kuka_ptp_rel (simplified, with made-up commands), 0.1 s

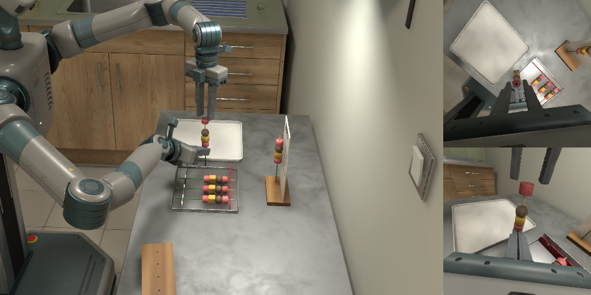R joints 76 46 -92 121 -148 30 50, 638 -26 60, 54 72 -44, 80 -60 0, 2. L joints 110 9 -96 76 110 -91 120, 638 -29 198, 0 -1 -100, 80 -60 0, 31. Torso joints 577. Base. Camera 695 -1573 1005, 0 86 -51, 100 2 3

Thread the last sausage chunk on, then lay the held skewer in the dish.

R: GRIP(0.0)
L: GRIP(8.4)
